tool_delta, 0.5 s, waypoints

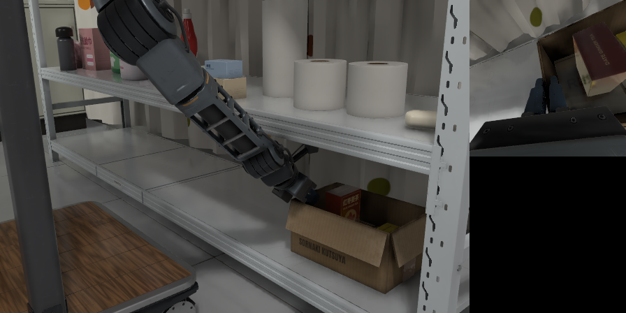R 170 400 1034, 54 61 58, 60 21 -77, 13. Camera 631, -1 28 96, 100 2 0

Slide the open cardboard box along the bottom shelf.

R501536497499500501529
